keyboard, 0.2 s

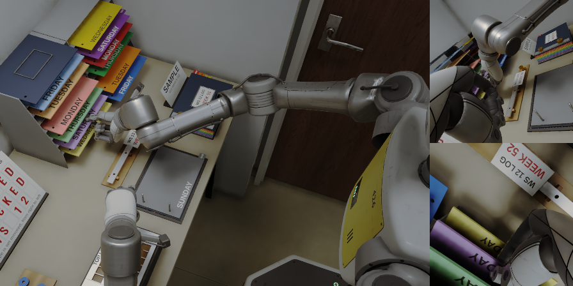R -290 1021 766, -93 20 30, 20 98 -6, 0, tips 17 43 133, 18 56 135, 7 47 76, -11 43 68. L -135 968 458, -5 96 26, 20 27 -94, 0, tips 25 -66 94, 24 -59 109, 6 -43 69, -11 -41 63. Base. Camera 1128, 6 82 57, 100 -8 0

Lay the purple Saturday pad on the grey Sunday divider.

R> thumb 0 -1 1 middle 0 0 -2 ring 0 0 -3 L> thumb 0 1 2
